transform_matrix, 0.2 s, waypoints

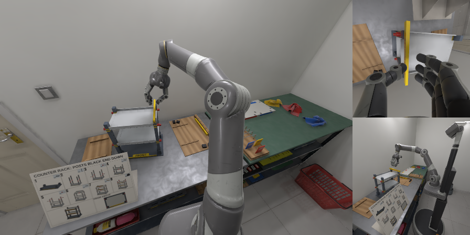R 664 126 426, 3 34 -94, 10 94 34, 21, tips 0 -23 176, 30 21 178, 0 21 178, -30 21 178. Base. Camera 23 138 806, 75 -17 -64, -22 -97 0
matrix: -0.995 0.098 0.025 0.664 0.101 0.936 0.337 0.126 0.009 0.338 -0.941 0.426; gripper: 0.021; thumb: 0.000 -0.023 0.176; index: 0.030 0.021 0.178; middle: 0.000 0.021 0.178; ring: -0.030 0.021 0.178
base: 0.000 0.000 0.000

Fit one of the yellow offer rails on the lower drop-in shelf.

matrix: -0.994 0.105 0.024 0.664 0.107 0.966 0.234 0.130 0.002 0.235 -0.972 0.416; index: 0.030 0.021 0.177; middle: 0.000 0.021 0.179; ring: -0.030 0.021 0.177
